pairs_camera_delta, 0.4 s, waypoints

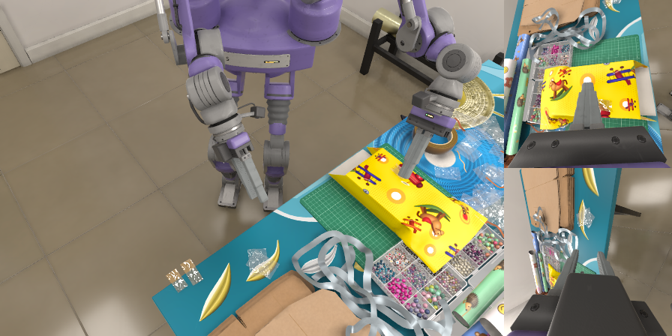R 11 55 844, 39 87 28, -45 -9 89, 36. L 329 9 861, -32 90 30, -66 -44 60, 0. Camera 1537, 0 -60 -80

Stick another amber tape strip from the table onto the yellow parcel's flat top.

R: position x=-89 y=+38 z=-16 rotation rx=+0.0 ry=+0.4 rz=+0.5 grip=+9 | L: position x=-1 y=+3 z=-6 rotation rx=-0.2 ry=-0.1 rz=+0.0
